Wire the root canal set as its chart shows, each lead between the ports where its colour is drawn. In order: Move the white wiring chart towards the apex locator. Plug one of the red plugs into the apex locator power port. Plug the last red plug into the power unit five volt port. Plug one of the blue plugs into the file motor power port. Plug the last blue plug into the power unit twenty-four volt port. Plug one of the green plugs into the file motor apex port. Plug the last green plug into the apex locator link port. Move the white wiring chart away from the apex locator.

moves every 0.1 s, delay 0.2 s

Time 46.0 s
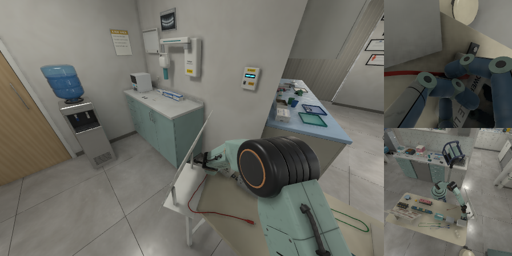C532 R533657388516581556574453548014t500528602i508500627m491500627e541545293

R503495501i512512506m490511505
R503493499t500475511i506509503m496506502
R502490497t500482506i500501499m501500499
R503485495t500486504i497497498
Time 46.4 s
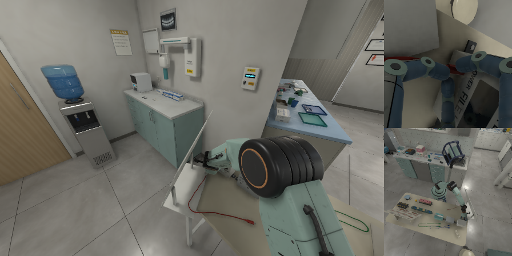C532 R533655388516581556574453547019t500490629i518511634m482511634e541544292

R503478491t500494502m502497499
R502473488t500503499
R505478478499505499500t500507499i499499500
R512490464496512498500
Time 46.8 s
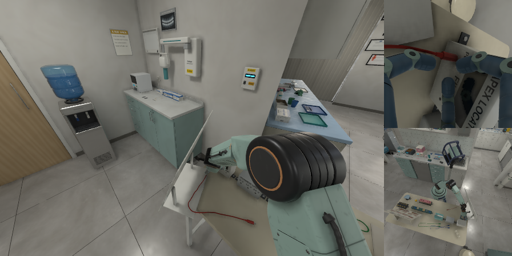C532 R535647385516581556574453547026t500475634i517509633m484509633e542539288

R516498454494517497500
R518500451493520497500
R518501452493522497500
R517501454492523498500
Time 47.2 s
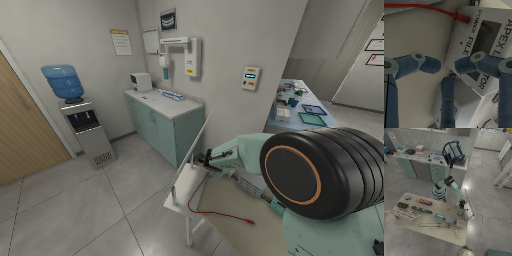C532 R540643369528584548581453536020t500482633i516509633m484509633e543532279

R515501456492523499500
R514501457492522499500
R515503457492522499500
R516507458492522500500
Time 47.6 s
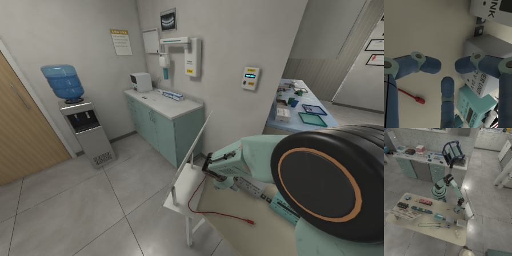C532 R547643348541587527588454513020t500482633i516509633m484509633e543528274

R517511458492522501500
R518515459492521502500
R518516462493519502500
R515515470495515501500
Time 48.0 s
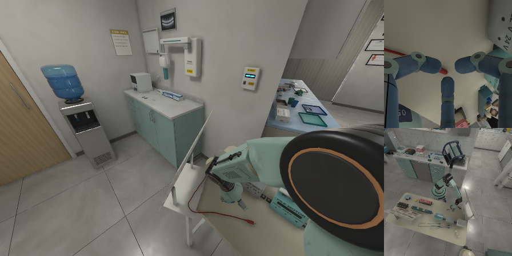C532 R555647329545589504589455490020t500482633i516509633m484509633e545526272

R511513478496511501500
R508509485497507501500
R504505492499504501500
hold
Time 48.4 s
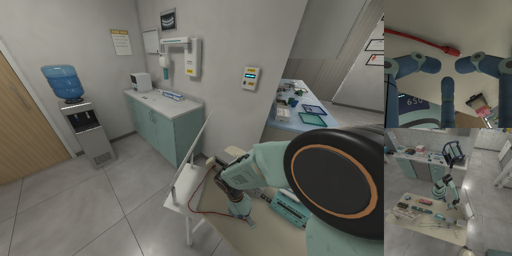C532 R560653317542590489586456475020t500482633i516509633m484509633e547527273

hold
Rt500501501
Rt500507506
Rt500512499
Rt500517491
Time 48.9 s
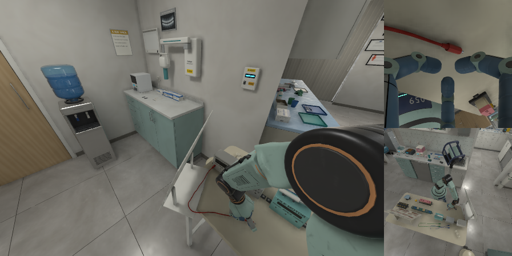C532 R561654316542590487586457474020t500483634i516509633m484509633e548527274

Rt500517490
Rt500516489
Rt500515488
Rt500514487
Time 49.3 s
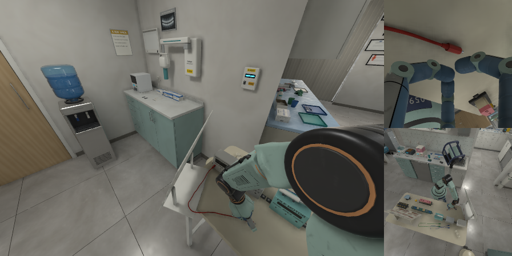C532 R561654316542590487586457474010t500503627i516509633m484509633e548527274

Rt500513486
Rt500512486
Rt500509488
Rt500505492
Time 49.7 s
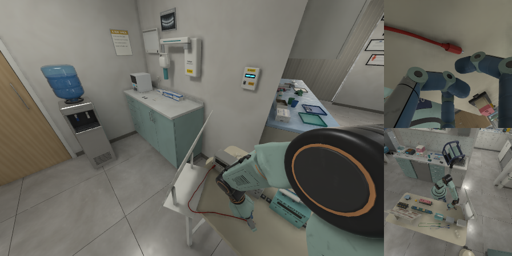C532 R561654316542590487586457474022t500521611i516509633m484509633e548527274

hold
R501501500
R500508504500501500500
R500516507500502499500t500500501
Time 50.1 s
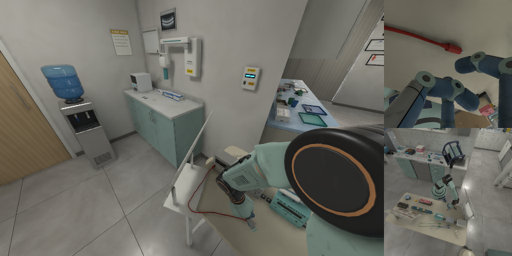C532 R561654316542590487586457474027t500528601i516509633m484509633e548527274

R500519508500502499500
R500519507t500501502
R500515503500501501500
R500508501t500500498
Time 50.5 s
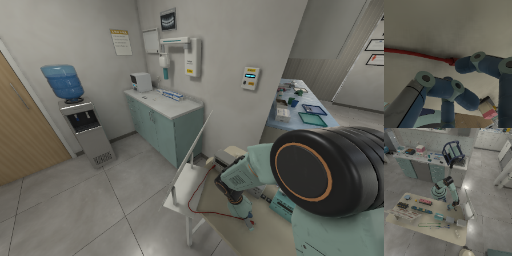C532 R561660318542590486585456472027t500528601i516509633m484509633e547531279

R499503500500500500500
hold
hold
hold
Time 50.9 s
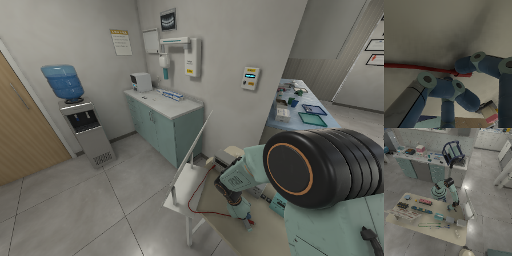C532 R561664319542590486585456471027t500528600i516509633m484509633e546534282

Ri494497502m506497502
Rt500500501i490495493m510495493
Rt500500502i489494492m511494492
Rt500500502i490494491m510494491
Ri490496491m510495491
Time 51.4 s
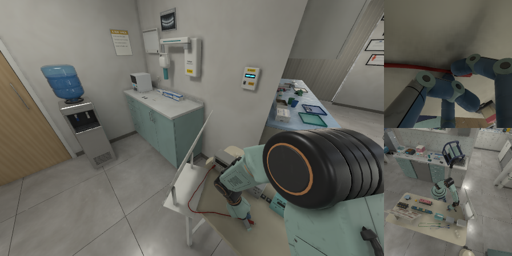C532 R561663319542590486585456471018t500528600i510505631m490505631e546534282

Rt500500498i489497491m511497491
Ri489499492
Rm510500493
hold
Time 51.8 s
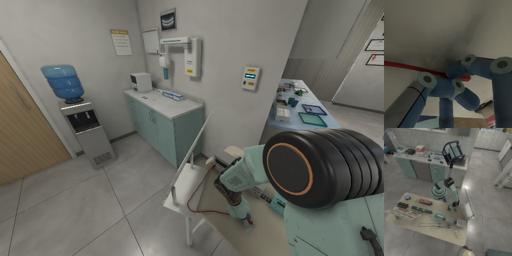C532 R561663319542590486585456471014t500528601i508501627m492501627e546534282

hold
R500493500i490499493
R500487502500499500500
R497487513500492501500
R494491524500483501500
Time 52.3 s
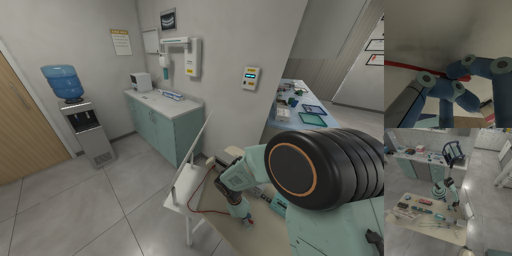C532 R561662319542590486585456471014t500528600i508501627m492501627e546533282

R492495525500479501500
R491496521500478501500
R490497516500478502500
R490499514501478502500
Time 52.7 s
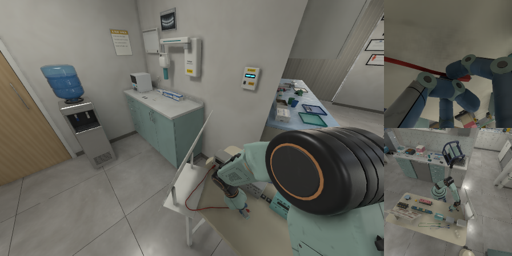C532 R558658328543590496590457493014t500528600i508501627m492501627e546532280

R492500513501477502500
R493500513500477502500
R494499516499478502500
R497500518499478502500
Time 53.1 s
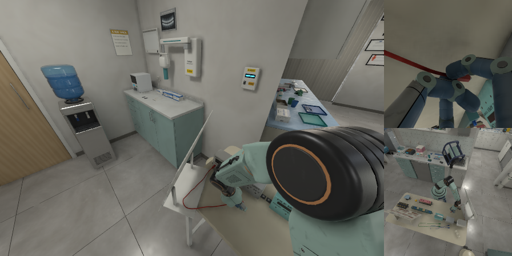C532 R554657335539591511588459524014t500528600i508501627m492501627e545531278

R500500519500479501500
R502500520500481501500
R503500519500484501500
R504500516500487501500
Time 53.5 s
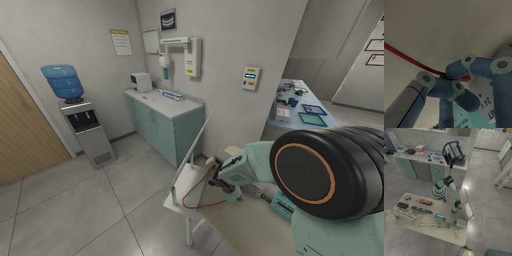C532 R553657343533592521577461551014t500528600i508501627m492501627e546530278

R503500511500491501500
R502500506500495501500
R501500503
hold
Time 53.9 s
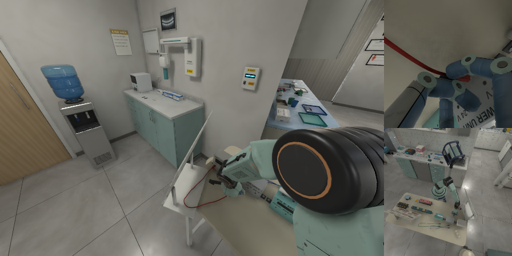C532 R554657349527593526567463564014t500528600i508501627m492501627e548531280

hold
hold
R501499500501499499500
R503499501501497499500
R505500501501496499500
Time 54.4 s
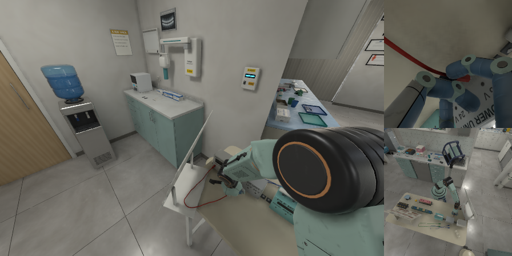C532 R554657350527593526567463564014t500528600i508501627m492501627e548532280

R505500502502497498500
R505499502502497498500
R505499502502497498500
R505499502501497498500
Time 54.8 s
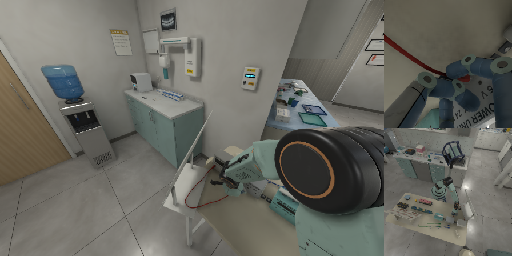C532 R556657351528592529563460566014t500528600i508501627m492501627e549531279

R505500502501497499500
R505500502501497499500
R505500503501498499500
R505500504
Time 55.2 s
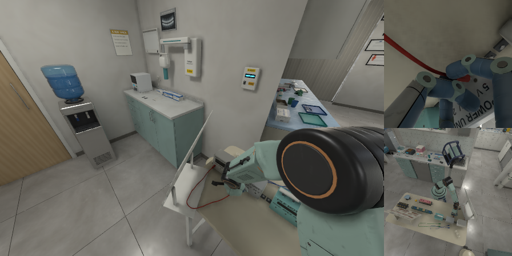C532 R558657352528590532559457568014t500528600i508501627m492501627e550531279

R504500504
R504500503501500499500
R504500503502500499500
R503500504502500498500
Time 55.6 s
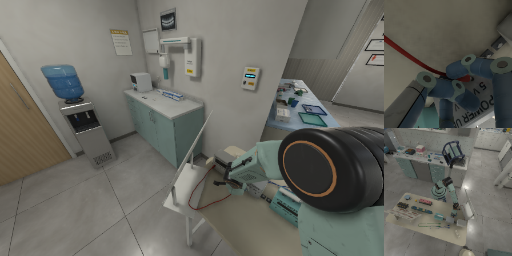C532 R561657353529590534557456569014t500528600i508501627m492501627e550531280

R504500504502500498500
R504500505502500499500
R505500505502500499500
R506500505
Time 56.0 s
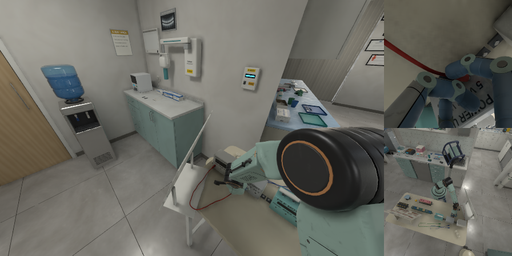C532 R562657355531588536556453568014t500528600i508500626m492500626e551532281

R506501506501500499500
R507501506
R507501506t500500502
R508501507
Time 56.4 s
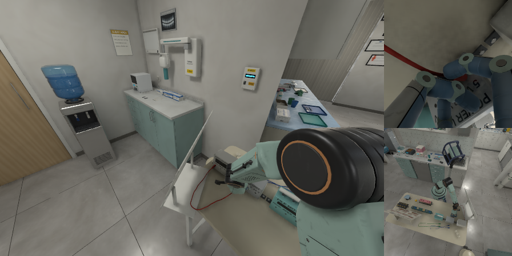C532 R564657356532587538556450567014t500528600i509498624m492497624e551532281

R508502508t500500499
R508501507
R508500508
R509500508m508506498
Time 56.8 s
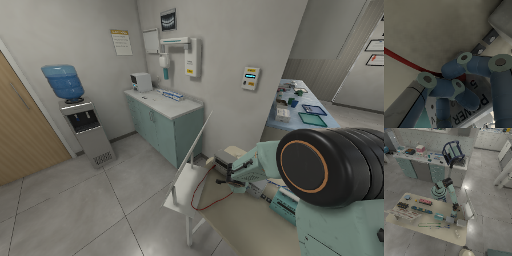C532 R565657358532587538555450567015t500528601i509496623m492495622e552533282

R508500508500500500500
R507500506
R504500503
R502500501
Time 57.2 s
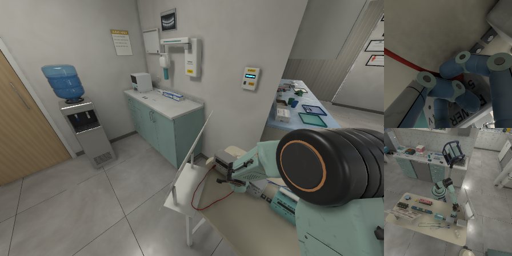C532 R566657359532586539555450567017t500528599i509494622m492492621e552533283

R501500500
R500500499
R500500499
R499500498
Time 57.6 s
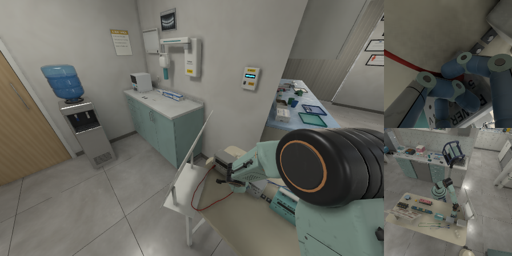C532 R565657358532586539555450566016t500528599i509496624m492494622e552533282

R498500497
R497500497
R497500497
hold
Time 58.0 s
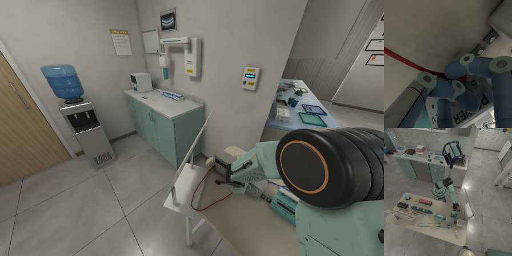C532 R564657357532586539555450566014t500528599i508500626m492498624e551532281

R499499498
hold
hold
R499500499
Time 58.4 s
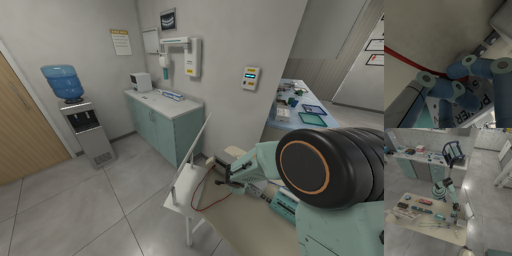C532 R563657356532587538555450567014t500528599i508502627m492501626e551532281

R499499499t500483520i507507506m493508508
R500498500t500454533i510508507m490510509
R501495501t500458528i510509507m489511509
R501493502t500469515m492509505
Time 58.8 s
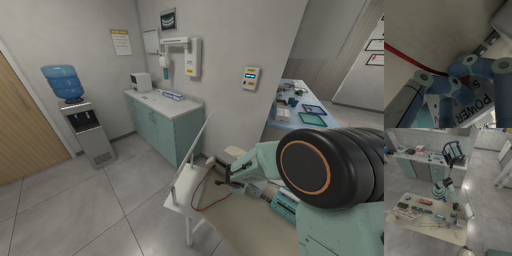C532 R563657356532587538555450567012t500519612i510505630m489504629e551532281

R500490501t500482507i500501500m500501500
R499485499t500487504i498498498m503498497
R497479497
R496473495t500502499m502498498
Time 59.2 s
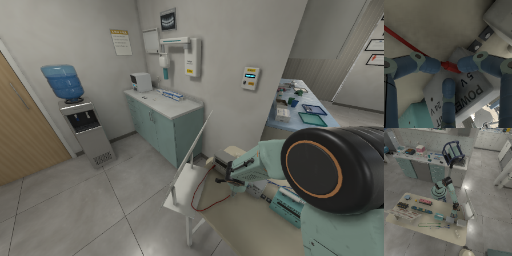C532 R563653356532587538555450567027t500479634i517511634m482512635e551531279

R501469499t500507499
R516465512t500507499
R530465526500498500500t500504499
R536470538500495500500
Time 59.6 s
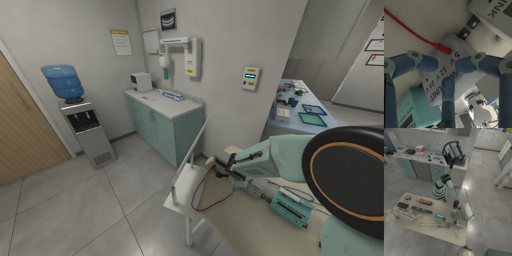C532 R564641356532587539555450567022t500479633i516509633m484509633e552525271

R537479544499491500500
R535489546499485500500
R531497540499480500500
R526500524499477500500
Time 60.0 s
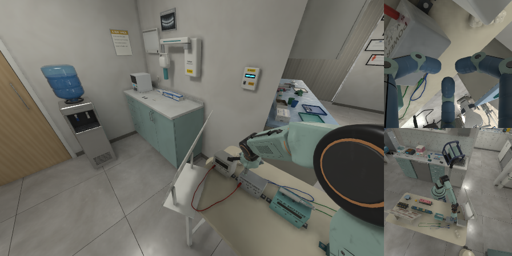C532 R579629372527587540548451573021t500482633i516509633m484509632e557526273

R520500507499475501500
R515500494499475501500
R512501490499474500500
R510505491498474500500
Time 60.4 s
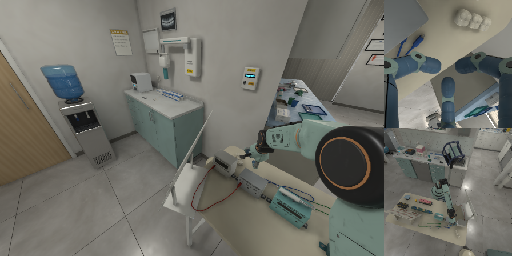C532 R589629381511588545522453586021t500482633i516509632m484509632e564531278

R509508493498475500500
R509511497498474500500
R510513500498474500500
R510516502498474500500
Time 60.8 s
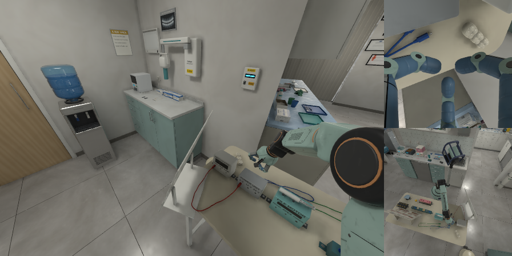C532 R593631377495589544488455589021t500482633i516509632m484509632e570531278

R509517504498475500500
R509519506499474500500
R509520507499475499500
R509520508499476499500
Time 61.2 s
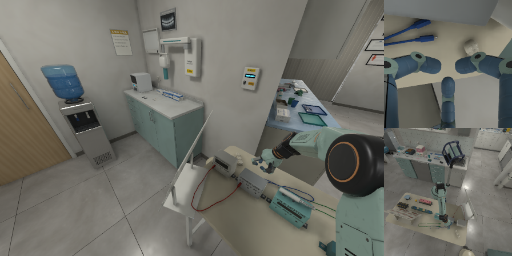C532 R596638378479591536455458579021t500482633i516509632m484509632e577539284

R508518508499478499500
R506516507499482499500
R505512506499487499500
R503508504500491500500
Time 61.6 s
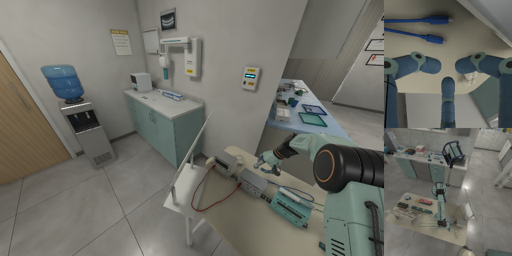C532 R600646381470592526430460559021t500482633i516509632m484509632e584551293

R502505502500494500500
hold
hold
Rt500503503
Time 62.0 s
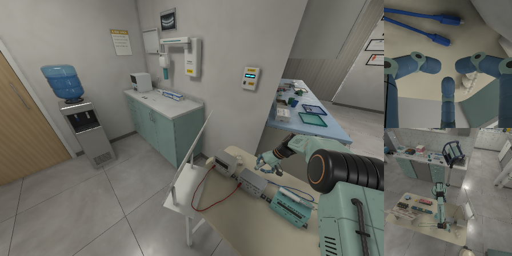C532 R601649383467592521423461550021t500482633i516509632m484509632e586558297

Rt500507506
Rt500513498
Rt500517491
Rt500517490
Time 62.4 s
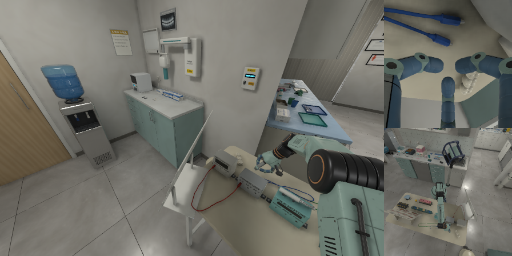C532 R601649383467592521423461550017t500487637i516509632m484509632e586558297

Rt500516488
Rt500515487
Rt500514486
Rt500513485
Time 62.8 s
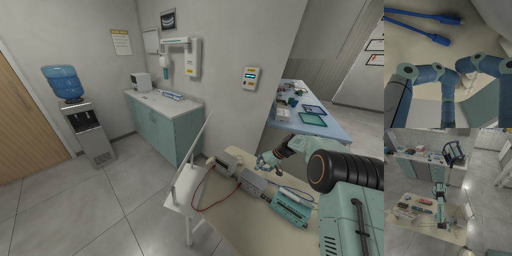C532 R601649383467592521423461550014t500509623i516509632m484509632e586558297

Rt500511486
Rt500508489
hold
R501501500
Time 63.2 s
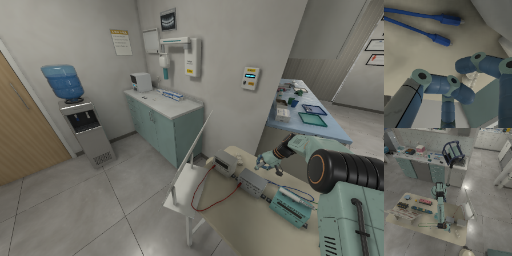C532 R601649383467592521423461550025t500525605i516509632m484509632e586558297

R503506496499499502500
R505512491497498504500
R508518488496498506500t500500501
R508522487496497507500
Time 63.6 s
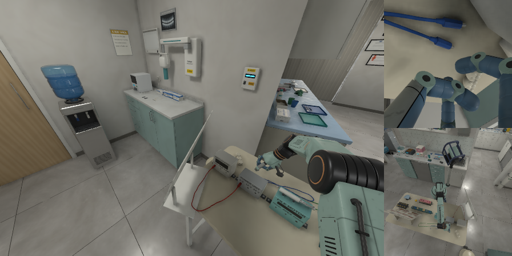C532 R602651381465592520423460550027t500528600i516509632m484509632e587559297

R506523490497498505500
R503519496t500500498
R500513499
R499507500
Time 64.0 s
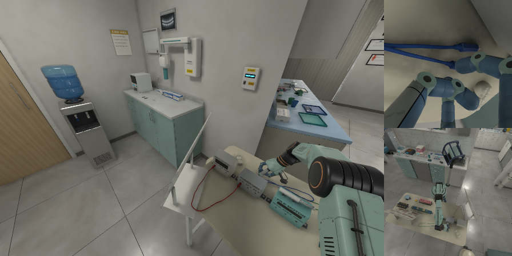C532 R604660376458589514425457550027t500528601i516509632m484509632e592566299

hold
R500501500
Rt500500501
hold
Rt500500502i494496502m506496502
Ri493496500
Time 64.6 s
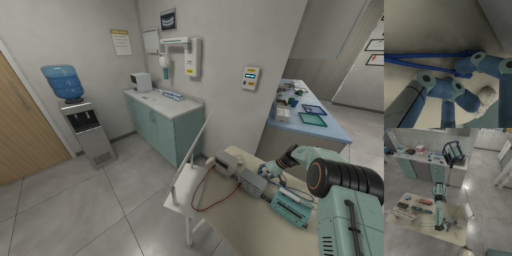C532 R604663376458590514425457550027t500528600i516509632m484509632e593568299

Ri490494492m506496501
Rt500500498i489494492m508495497
Ri490494491m510493491
Ri489496491
